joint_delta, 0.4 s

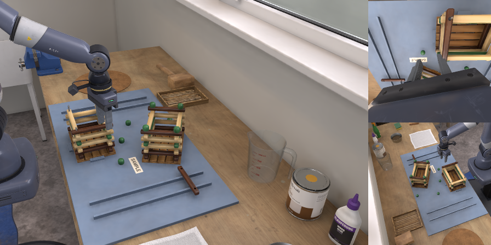R joints 11 15 101 0 64 -27, 415 -66 169, 0 0 -100, -28 96 0, 40. Torso joints 531. Base. Camera 237 -1071 794, 36 77 -53, 91 -41 2

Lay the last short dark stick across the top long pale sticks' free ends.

R561586391501522271500 B500500500
